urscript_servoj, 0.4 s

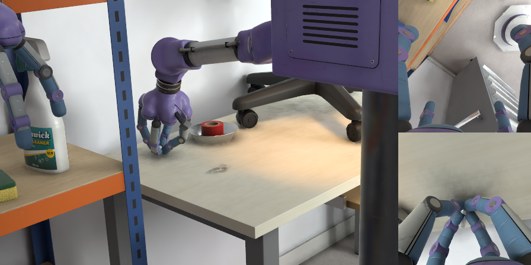R joints 53 -8 27 8 -70 -4, 836 -174 22, 37 -5 -93, 79 54 28, 10, tips 0 -14 178, 13 -1 178, -1 15 178, -14 0 178. L joints -18 129 122 -83 64 -77, 444 406 293, 0 0 -100, 0 -100 0, 195, tips 0 110 179, 110 0 179, 0 -110 179, -110 0 179. Camera -427 732 528, 74 -61 -29, -65 -76 -6
servoj([0.9193, -0.1331, 0.4791, 0.1402, -1.2176, -0.0713]) # right
rq_move(243) # right
set_thumb([0.000, -0.014, 0.178]) # right
set_index([0.013, -0.001, 0.178]) # right
set_middle([-0.001, 0.015, 0.178]) # right
set_ring([-0.014, 0.000, 0.178]) # right
servoj([-0.3112, 2.2428, 2.1340, -1.4498, 1.1222, -1.3392]) # left
rq_move(0) # left
set_thumb([0.000, 0.110, 0.179]) # left
set_index([0.110, 0.000, 0.179]) # left
set_middle([0.000, -0.110, 0.179]) # left
set_ring([-0.110, 0.000, 0.179]) # left

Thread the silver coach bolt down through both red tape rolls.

servoj([0.8570, -0.1434, 0.7170, 0.2062, -1.4331, -0.0483]) # right
rq_move(255) # right
set_thumb([0.000, 0.000, 0.170]) # right
set_index([-0.005, 0.001, 0.166]) # right
set_middle([0.000, -0.006, 0.165]) # right
set_ring([0.006, -0.001, 0.165]) # right
